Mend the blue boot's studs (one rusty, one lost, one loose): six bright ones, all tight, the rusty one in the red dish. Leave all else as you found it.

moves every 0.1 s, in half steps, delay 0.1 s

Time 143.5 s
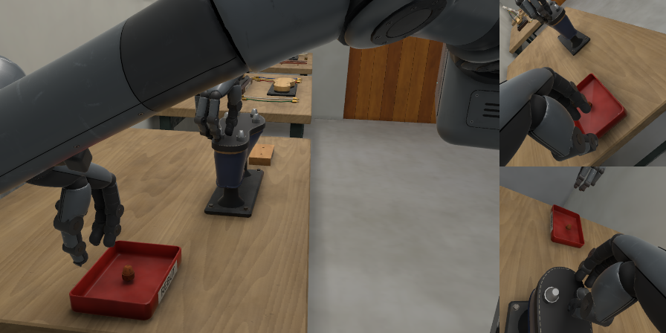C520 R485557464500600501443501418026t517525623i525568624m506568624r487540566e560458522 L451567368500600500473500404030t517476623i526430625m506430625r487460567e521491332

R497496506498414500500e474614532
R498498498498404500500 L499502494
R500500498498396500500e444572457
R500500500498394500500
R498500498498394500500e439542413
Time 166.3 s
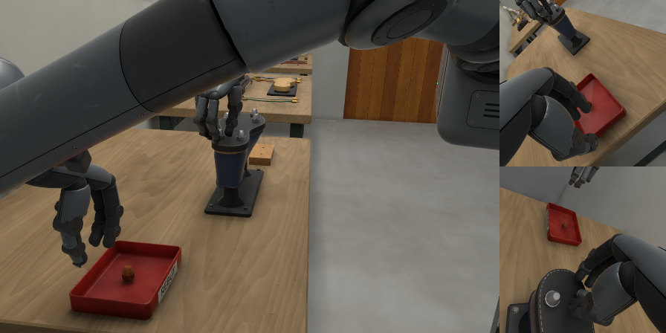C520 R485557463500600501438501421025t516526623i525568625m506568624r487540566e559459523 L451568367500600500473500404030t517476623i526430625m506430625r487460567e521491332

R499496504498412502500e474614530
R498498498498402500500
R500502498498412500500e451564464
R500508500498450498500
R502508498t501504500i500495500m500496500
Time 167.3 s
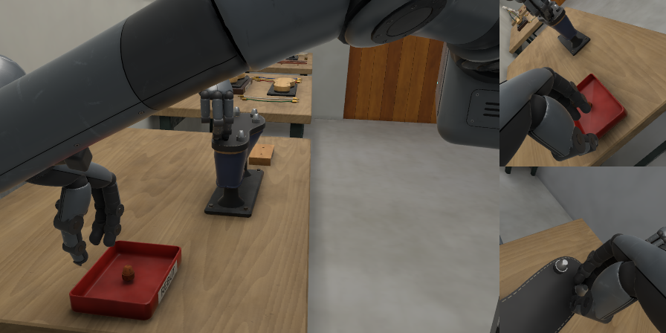C520 R484558465500600500521500402016t517530623i525562625m506563624r487540567e550489528 L451567368500600500473500404030t517476623i526430625m506430625r487460567e521491332

Rt500503500m500498500
Ri500498499
Rt502516495i499490498m500492497r500500498
Rt503525490i499485495m500487494r500500497
Ri499485495
Rt503524490i499485495m500487494r500500497
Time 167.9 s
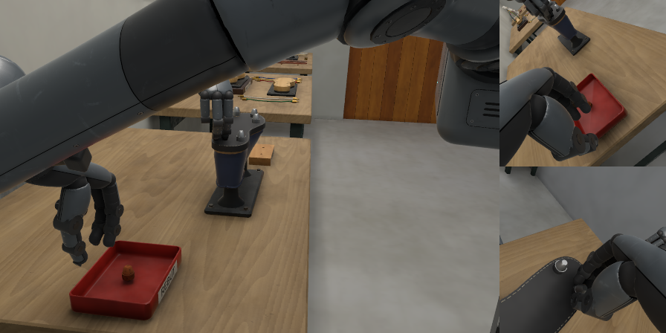C520 R484558465500600500521500402010t517534623i525560625m506560625r487541565e550489528 L451567368500600500473500404030t517476623i526430625m506430625r487460567e521491332

Rr500500497
hold
Rt503527488i499483493m500485493r500500497
R498502500t504532485i498480492m500483491
R494504501t504533483i498480491m500482490r500500497
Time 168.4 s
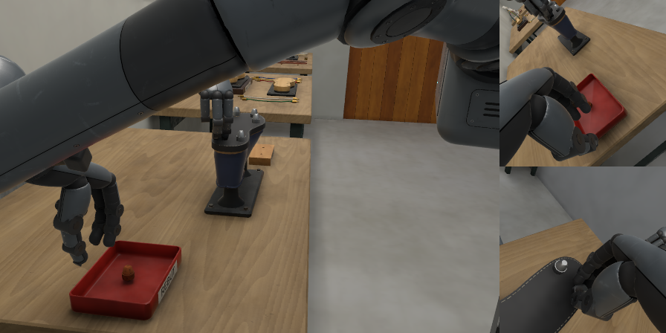C520 R484558465500600500521500402008t517535623i525560625m506560624r487541561e550489528 L451567368500600500473500404030t517476623i526430625m506430625r487460567e521491332

R494504501500510500500r500501497
R494504501500538500500
R494506501500560500500t505532484e532466530
R494506501500568500500r500501499
R492506501500570500500e530438510
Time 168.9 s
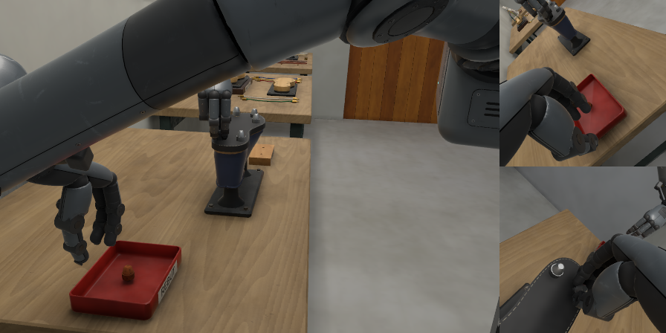C520 R485558465500600500497500400007t514536622i525558624m506560624r487542557e554485532 L451567368500600500473500404030t517476623i526430625m506430625r487460567e521491332

R492508501500570500500i499484494m500481490r500501499e525420491
R492510501502570500500
R494512499502570498500t512532484i499486494
R494512503500560498500
R495512509500536500500t515534484i499489495
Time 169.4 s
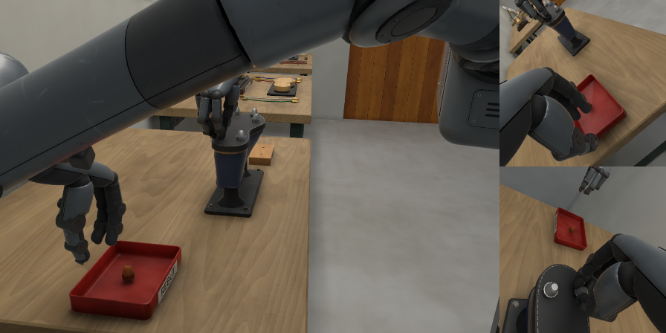C520 R485557464500600500438500422005t509535622i524554623m506560624r486543556e560461525 L452567368500600500473500404030t517476623i526430625m506430625r487460567e521491332

hold
Rt518534483m500481490
hold
R495510507502500498500t513523491i499493497m500487494
R497504504502496498500t503505499i500498499m500497499
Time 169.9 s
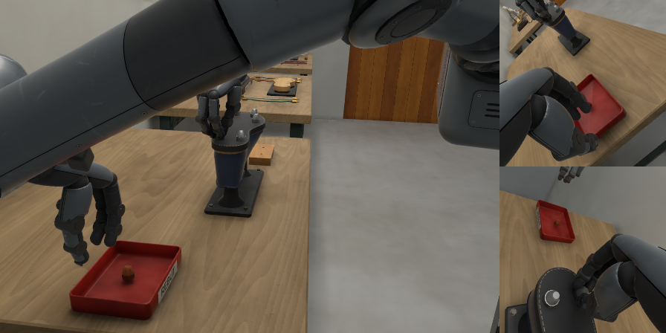C520 R485557464499600499427499432004t509536622i524553623m506560624r486543556e560451513 L451567367500600500473500404030t517476623i526430625m506430625r487460567e521491332

R498500502502492498500t499499500i500501500m500501500
R498498502t499499500
R499498504500500500500t500498500i500502500m500502500
Rt500498500i500503500m500502500
Rt502493500i501509500m500507499r500499502
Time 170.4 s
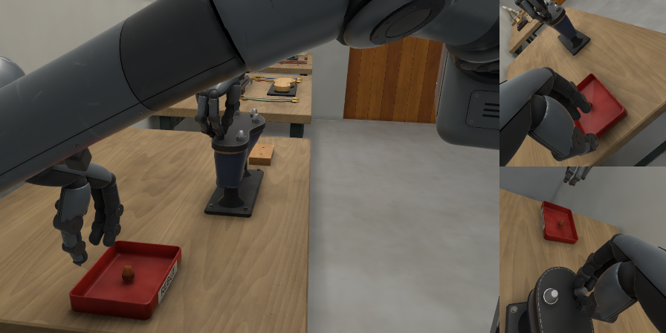C520 R485557464500600500430500429008t508533622i524555623m506562625r486543556e560454518 L451567368500600500473500404030t517476623i526430625m506430625r487460567e521491332

Rt505492501i501513501m500507500r500498506
Rt506494501i501514501m500504500r500498508
Rt506497501i501507501r500498506
R502490498t504498501m500501500r500500505
R502466500500496500500r500500503
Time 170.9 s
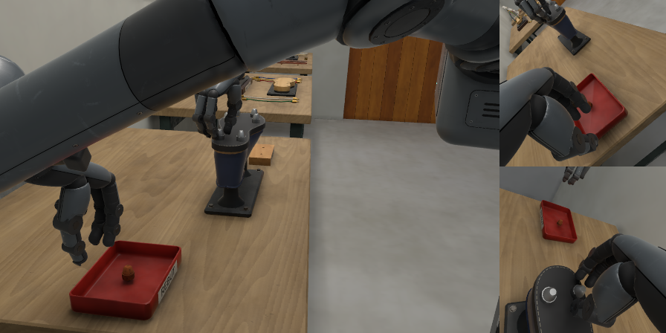C520 R484557465500600500430500429027t514526623i526570624m506568624r487540564e561454518 L451567368500600500473500404030t517476623i526430625m506430625r487460567e521491332

R501444506500486500500
R502438518500464502500e525562586
R502440532500442500500e514582579
R504450546500426500500e499584555
R507466558498414500500e486578530
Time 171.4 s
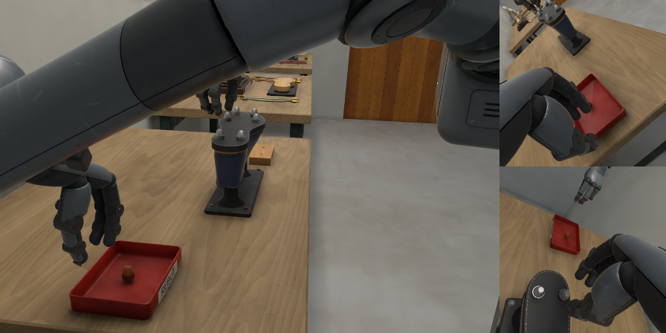C520 R485544468500600501450501414029t516524624i526570624m506569624r487540566e565465534 L451567368500600500473500404030t517476623i526430625m506430625r487460567e521491332

R509482567498406500500e473566508
R510494575498402500500e460554487
R510502579500404500500e454540474
R510504579500404500500e453532466
R510504577502402500500e456522459
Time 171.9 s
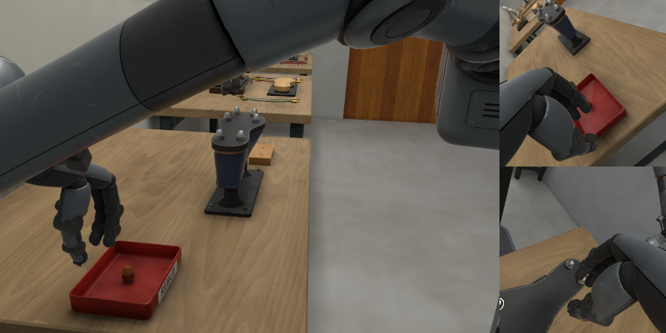C520 R487539486499600500533500406029t516524624i526570624m506569624r487540566e559481535 L451568368500600500473500404030t517476623i526430625m506430625r487460567e521491332

R510504577502402500500e460512457
R510504575502404500500e471508465
R511510573502404500500e480488470
R510520565502412500500e489474475
R506526550502426502500e496482488
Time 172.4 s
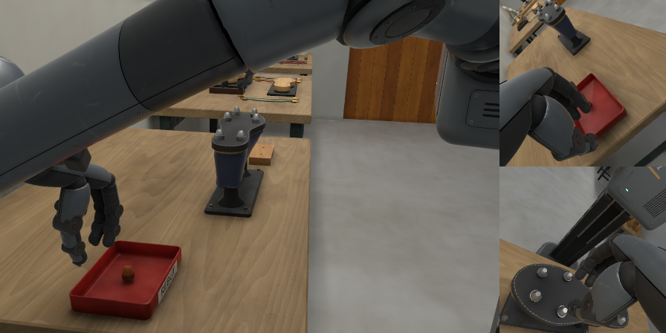C520 R490540507500600499595500468029t516524624i526570624m506569624r487540566e551484527 L451567368500600500473500404030t517476623i526430625m506430625r487460567e521491332

R504534530504448501500e498500498
R502534514504474499500
R501526504502492500500
hold
R500502500
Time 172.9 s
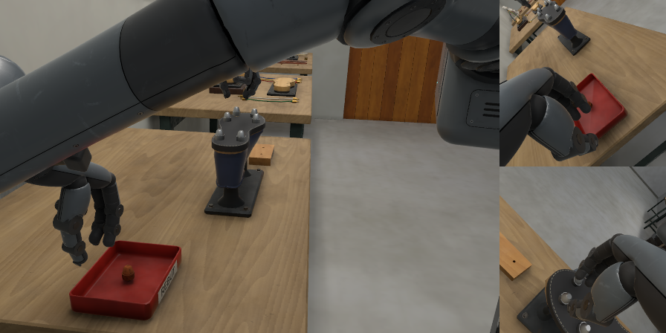C520 R491547515500600500600500508029t516524624i526570624m506569624r487540566e550483526 L451567368500600500473500404030t517476623i526430625m506430625r487460567e521491332

hold
hold
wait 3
R500498498
hold
hold
